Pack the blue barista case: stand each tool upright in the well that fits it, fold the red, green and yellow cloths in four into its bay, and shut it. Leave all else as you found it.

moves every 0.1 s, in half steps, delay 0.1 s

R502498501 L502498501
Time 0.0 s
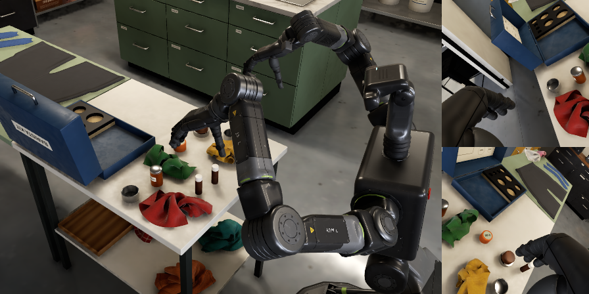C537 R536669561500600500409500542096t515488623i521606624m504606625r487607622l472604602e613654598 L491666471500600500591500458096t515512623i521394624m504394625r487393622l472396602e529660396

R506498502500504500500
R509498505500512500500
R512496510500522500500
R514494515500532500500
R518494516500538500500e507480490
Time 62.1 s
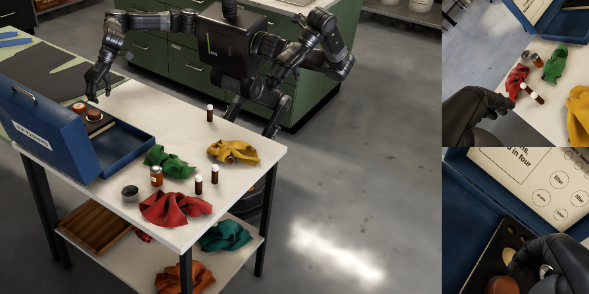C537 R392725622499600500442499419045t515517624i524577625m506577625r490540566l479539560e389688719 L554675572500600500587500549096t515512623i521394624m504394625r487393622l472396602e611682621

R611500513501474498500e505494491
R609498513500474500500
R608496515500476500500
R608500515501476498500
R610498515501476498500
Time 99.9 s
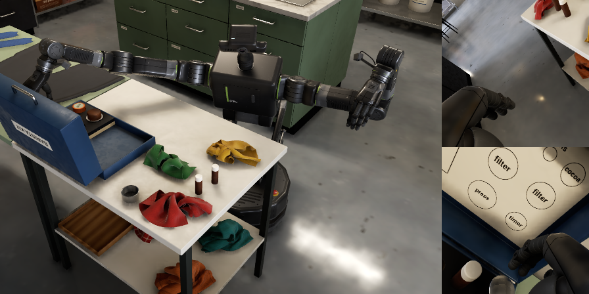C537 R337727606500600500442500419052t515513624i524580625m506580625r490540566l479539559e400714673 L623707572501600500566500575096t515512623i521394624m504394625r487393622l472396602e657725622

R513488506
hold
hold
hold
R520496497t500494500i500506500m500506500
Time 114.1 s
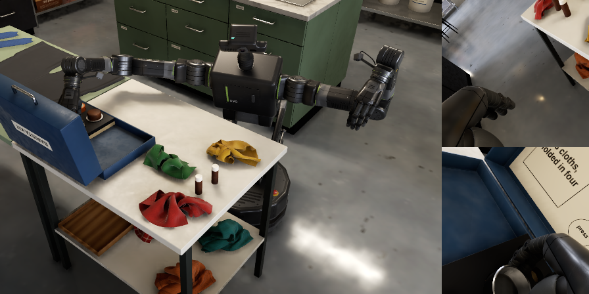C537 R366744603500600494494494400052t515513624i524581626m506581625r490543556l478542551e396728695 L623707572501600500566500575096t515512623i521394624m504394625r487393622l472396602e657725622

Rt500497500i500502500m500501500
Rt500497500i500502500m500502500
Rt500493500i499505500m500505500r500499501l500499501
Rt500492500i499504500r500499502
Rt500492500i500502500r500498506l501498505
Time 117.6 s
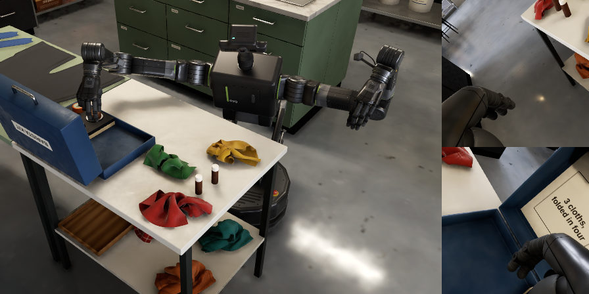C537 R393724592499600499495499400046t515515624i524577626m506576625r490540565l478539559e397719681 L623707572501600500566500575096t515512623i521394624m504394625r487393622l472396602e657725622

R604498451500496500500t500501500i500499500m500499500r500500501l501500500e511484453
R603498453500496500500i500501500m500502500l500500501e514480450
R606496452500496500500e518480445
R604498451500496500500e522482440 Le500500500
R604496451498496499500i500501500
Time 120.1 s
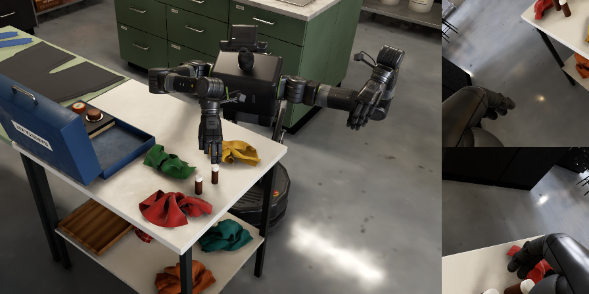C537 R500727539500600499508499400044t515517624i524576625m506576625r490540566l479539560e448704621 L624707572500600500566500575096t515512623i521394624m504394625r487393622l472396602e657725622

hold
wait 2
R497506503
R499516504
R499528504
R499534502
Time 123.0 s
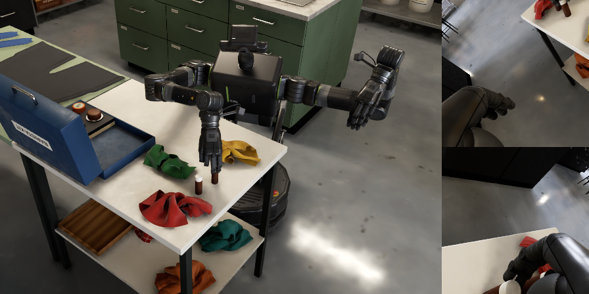C537 R501740540500600499508499400018t515528625i524562626m506562626r490540566l478539560e444711620 L624707572500600500566500575096t515512623i521394624m504394625r487393622l472396602e657725623

Rt501511497i499494498m500494498r500500497l501501497
Rr500500497
Rl500500498
Rr500500497l500500498
hold
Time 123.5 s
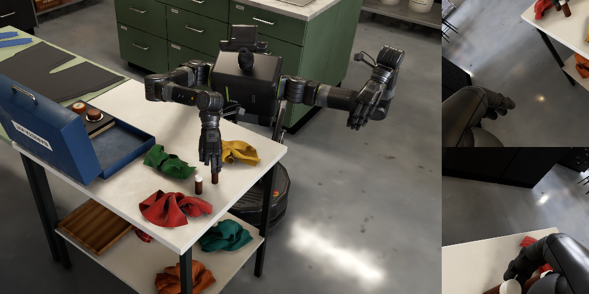C537 R501740540500600499508499400017t515530624i524561625m507561625r491540561l479540555e444711620 L624707572500600500566500575096t515512623i521394624m504394625r487393622l472396602e657725622

R497496503r499500497l500501498
R497488503
R499476502r500501498l500501498
R499460502e515478500
R499450504e516470503
R491444508r499501499l500501499
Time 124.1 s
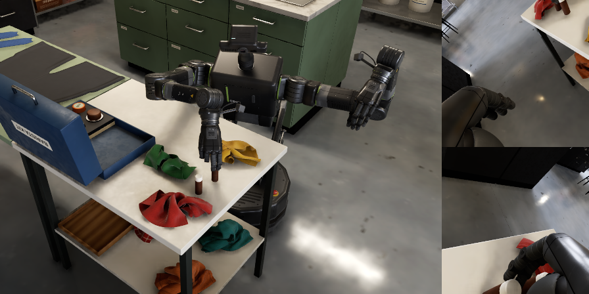C537 R501736539500600499508499400017t515530624i524561625m507561625r490541557l478541552e445708620 L624707572500600500566500575096t515512623i521394624m504394625r487393622l472396602e657725622

R485444510500502500500
R470442516500506500500
R455440525500508500500r500502499
R435454531500512500500
R419470535500514500500
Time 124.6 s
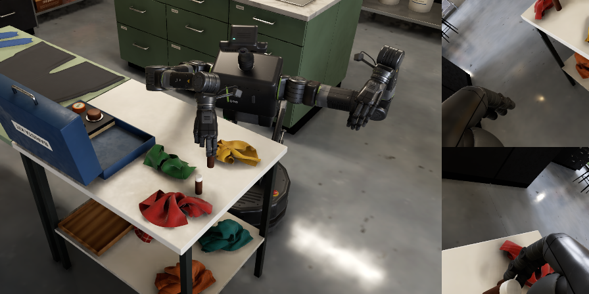C537 R495722542500600499504500400017t515530624i524561625m507561625r490542556l478542551e444701623 L624707572500600500566500575096t515512623i521394624m504394625r487393622l472396602e657725622

R404488537500516500500e439498538
R399494539500516500500e435502544
R397498541500516500500e437506546
R397500539500516500500e442512543
R398498537500516500500e447508547
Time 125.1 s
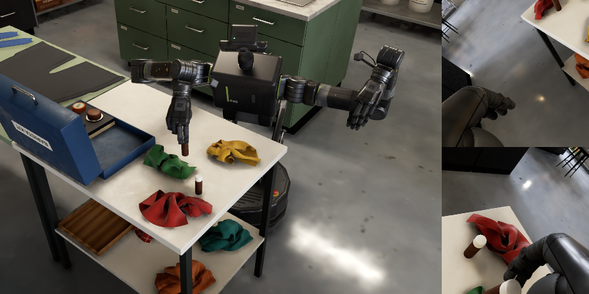C537 R472719551500600499491499400017t515530624i524561625m507561625r490543556l478542551e428701634 L623707572500600500566500575096t515512623i521394624m504394625r487393622l472396602e657725623

R397496539500518500500
R397498541502518501500
R397498539502516501500
R397498539500516500500
R397498539500516500500
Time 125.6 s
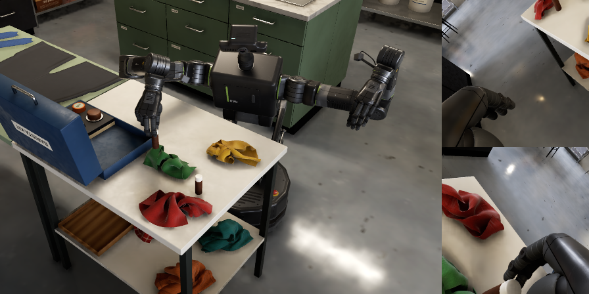C537 R445719560500600500476499403017t515530624i524561625m507561625r490543556l478542551e415704647 L624707572500600500566500575096t515512623i521394624m504394625r487393622l472396602e657725623

R397498539500516500500e468512547
R397498539500516500500e472508546 Le499500498
R397496539500518500500e476506545
R397500539502518501500
R398496537500516500500
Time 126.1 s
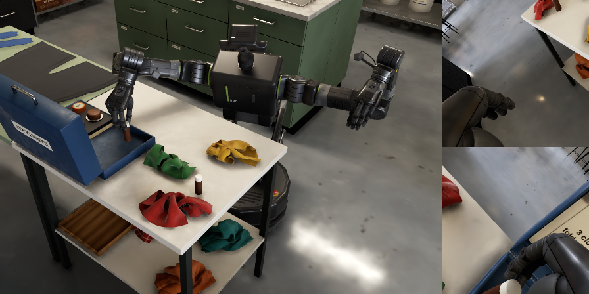C537 R419719570500600499462499407017t515530624i524561625m507561625r490543556l478542551e406708659 L624707572500600500566500575096t515512623i521394624m504394625r487393622l472396602e657725622

R399496539499516502500
R398496541499516502500
R399498539500516500500
R404502537500514500500e491504524
R404506537500510500500e491504522
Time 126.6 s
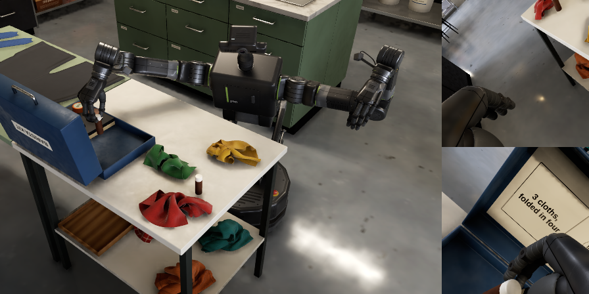C537 R393719579500600500449500414017t515530624i524561625m507561625r490543556l478542551e402711668 L623707572500600500566500575096t515512623i521394624m504394625r487393622l472396602e657725622

R408504538499508502500e493504523
R410508538
R412508537500506500500
R415508534
R427514522499504502500
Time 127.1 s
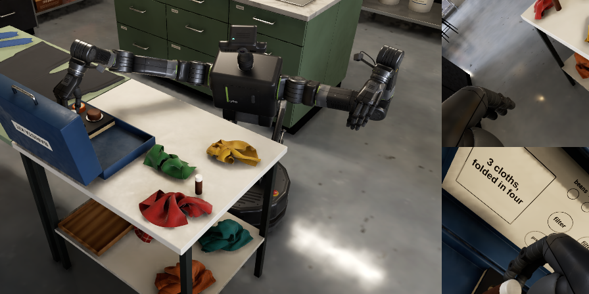C537 R369721588500600500443500418017t515530624i524561625m507561625r490543556l478542551e400713673 L623707572501600500566500575096t515512623i521394624m504394625r487393622l472396602e657725622

R441522510499502502500
R459528498
R470528497
R482522497t502510498
R492516500
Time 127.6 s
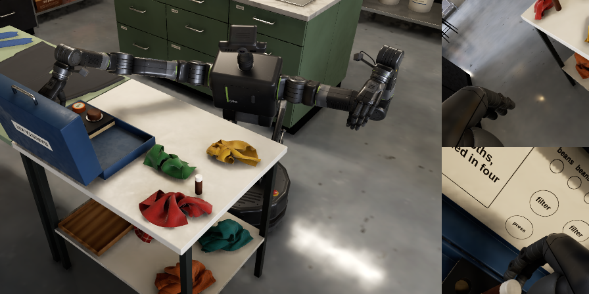C537 R355727590500600500442500419017t515530624i524561625m507561625r490543556l478542551e400715672 L623707572501600500566500575096t515512623i521394624m504394625r487393622l472396602e657725622

hold
hold
R501498502
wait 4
R502496501
hold
hold
R501498502
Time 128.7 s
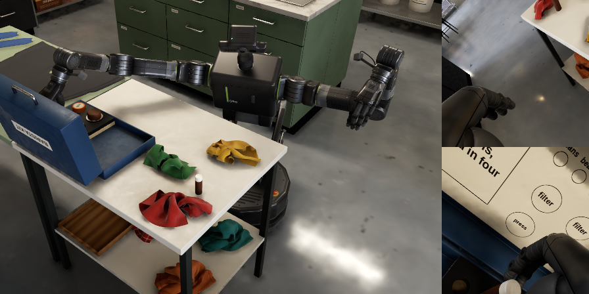C537 R354729590499600500442500419017t516529625i524561625m507561625r490543556l478542551e400716672 L623707572501600500566500575096t515512623i521394624m504394625r487393622l472396602e657725622

Rt500511497
hold
R501498502
R503502503
R503504503
R501508502
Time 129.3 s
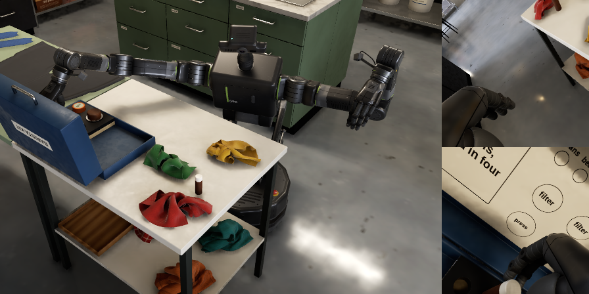C537 R354730590499600500442500419017t516529625i524561625m507561625r490543556l478542551e400716673 L623707572501600500566500575096t515512623i521394624m504394625r487393622l472396602e657725622

R502508501
R502510501
R502510501
R501510502
R501508502
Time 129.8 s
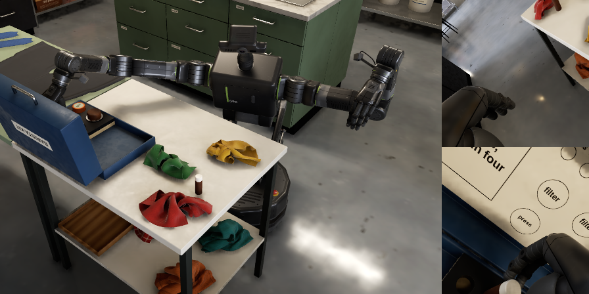C537 R354733590499600500442499419017t516529625i524561625m507561625r490543556l478542551e399718674 L623707572501600500566500575096t515512623i521394624m504394625r487393622l472396602e657725622

hold
hold
hold
Rt500505499i500497500m500497499
Rt499500500i500499500m500499500
Rt500499500i500501500m500501500
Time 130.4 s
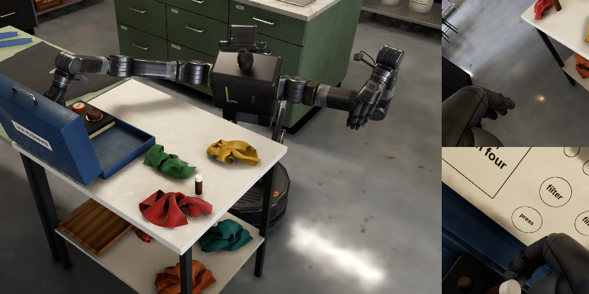C537 R354734590499600500442500419017t516529625i524562626m507561625r490543556l478542551e399718674 L623707572501600500566500575096t515512623i521394624m504394625r487393622l472396602e657725622

Rt500499500i500502500m500502500
Rt500499500i500503500m500503500
Rt500498500i500503500m500503500
Rt500493500i500509500m500509500r500498504l501498502
Rt500491500i499511500m500511500r500499504l500499503
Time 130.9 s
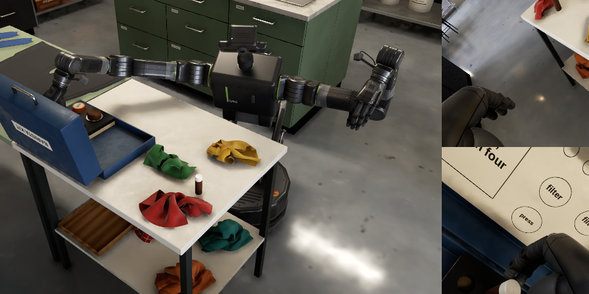C537 R354734590499600500442500419023t515527625i524565626m507564626r490543556l478542551e399718674 L623707572501600500566500575096t515512623i521394624m504394625r487393622l472396602e657725622

Rr500498507l501498505
Rl500499504
Rt500499500r500500503
Rr500500502l500500502
Rr500500502
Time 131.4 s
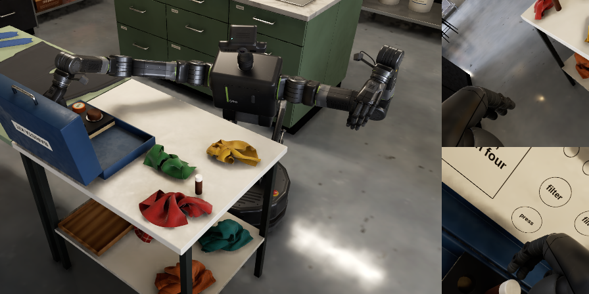C537 R354734590499600500442500419042t515518625i523576626m507575626r490541564l478540557e399718674 L623707572501600500566500575096t515512623i521394624m504394625r487393622l472396602e657725622

Rl500500502
Rr500500502
hold
Rl501499501
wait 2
R499488502
R499478502
R501464502e506478487
R508456502e510474486
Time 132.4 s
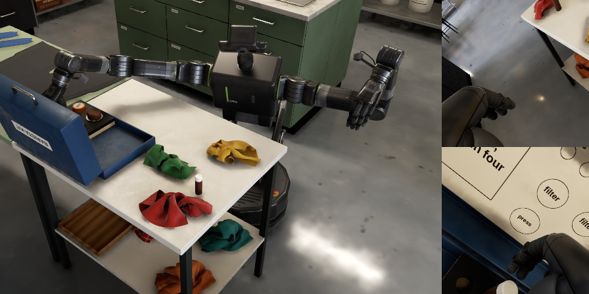C537 R354732590500600500442499419042t515518625i523576626m507575626r490540567l479539560e399718674 L623707572501600500566500575096t515512623i521394624m504394625r487393622l472396602e657725622

R532456499500498500500e506480493
R556466495500494500500e501494502
R574474488500492500500e500496506
R582478482500490500500
R591488468500488500500
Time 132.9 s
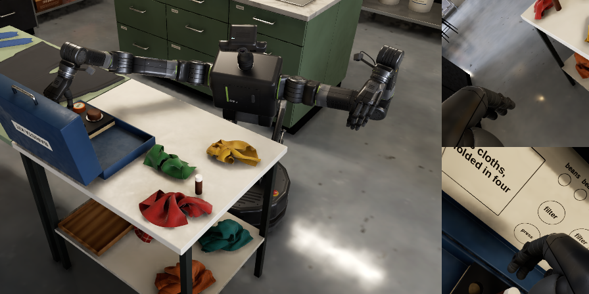C537 R363723589499600500445499417042t515518625i523576626m507575626r490540567l479539560e400714673 L623707572501600500566500575096t515512623i521394624m504394625r487393622l472396602e657725622

R596494457500486500500
R599500452501486498500
R600498450501486498500e513488468
R597500451500486500500
R597498451500484500500
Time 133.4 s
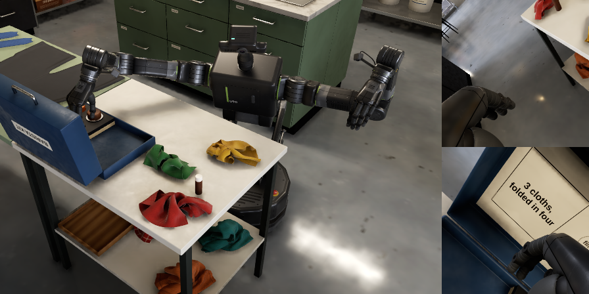C537 R388722578500600500454500411042t515518625i523576626m507575626r490540567l479539560e401713668 L623707572501600500566500575096t515512623i521394624m504394625r487393622l472396602e657725622

R596500451498484499500
R597500451499484498500
R597500453500486500500e525488451
R597498453500486500500e530484448
R595498453500486500500e532486447
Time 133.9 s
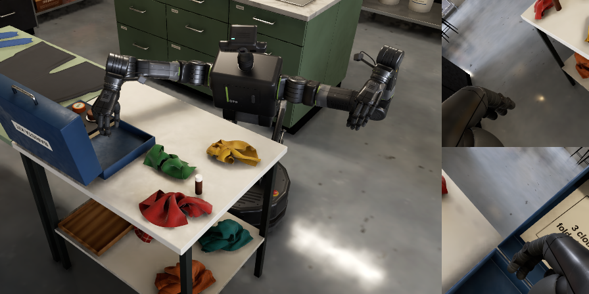C537 R413723565499600500467500406042t515518625i523576626m507575626r490540567l479539560e406710657 L623707572501600500566500575096t515512623i521394624m504394625r487393622l472396602e657725622

R596500451501486498500e537488444
R596500451498486499500
R597498453498484499500
R597498453498484499500
R597500453500486500500
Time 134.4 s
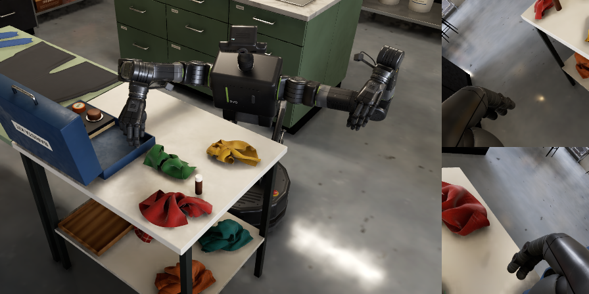C537 R438723552499600500479499402042t515518625i523576626m507575626r490540567l479539560e416707644 L624707572500600500566500575096t515512623i521394624m504394625r487393622l472396602e657725622

R596500451500486500500e559488446
R593500452500486500500
R595498453498484499500
R594500455498486499500
R593502452498486499500
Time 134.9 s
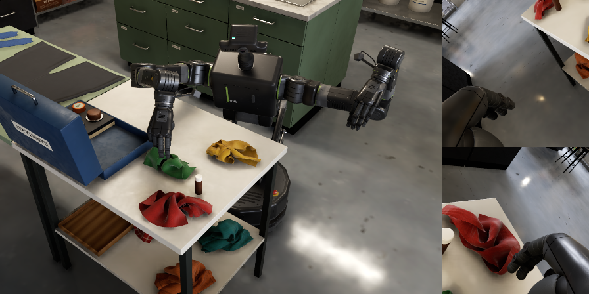C537 R463723540499600500492500400042t515518625i523576626m507575626r490540567l479539560e431704630 L624707572500600500566500575096t515512623i521394624m504394625r487393622l472396602e657725623

R590506455500486500500
R574518461500490500500e571504464
R557530469498492499500e551508473
R538538478
R525540484498498499500
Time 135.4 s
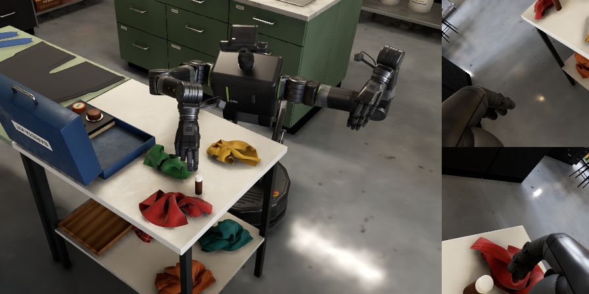C537 R484727528499600500503500400042t515518625i523576626m507575626r490540567l479539560e449705619 L624707572500600500566500575096t515512623i521394624m504394625r487393622l472396602e657725622

R512542493
R502542501
R497536503
R497526503
R499512504
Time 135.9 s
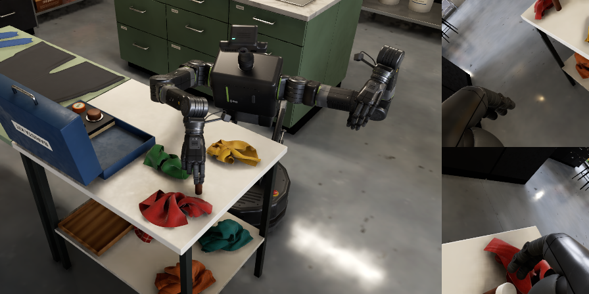C537 R487738526500600499504499400042t515518625i523576626m507575626r490540567l479539560e449711618 L623707572500600500566500575096t515512623i521394624m504394625r487393622l472396602e657725622

hold
hold
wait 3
R497496503
hold
hold
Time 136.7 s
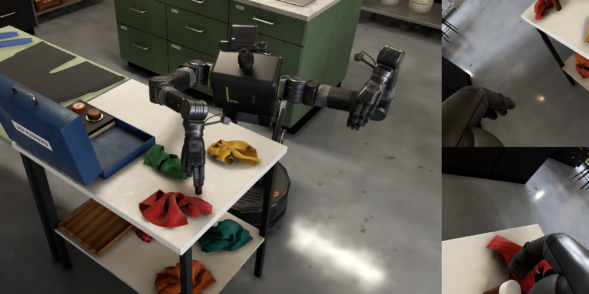C537 R487740526500600499504499400042t515518625i523576626m507575626r490540567l479539560e448712618 L624707572500600500566500575096t515512623i521394624m504394625r487393622l472396602e657725622

hold
Rt500506500i500493500m500494500
hold
Rt500506500i500493500m500494500
Rt500505500i500493500m500494500
Rt500505500i500493500m500494500
Rt500506499i500493499m500494499
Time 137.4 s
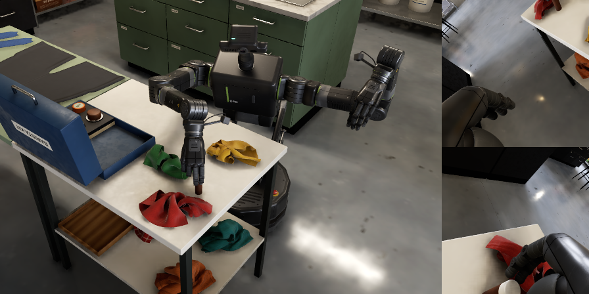C537 R487740526500600499504499400027t515525625i523567626m507568626r490540567l479539560e448711618 L624707572500600500566500575096t515512623i521394624m504394625r487393622l472396602e657725622

Rt500506499i500493499m500494499
Rt500501500i500498500m500494500
Rt500501500m499500500
Rt500507498i499497499m499499499r500500499l500500499
Rt501510497i499496498r500500497l500500497
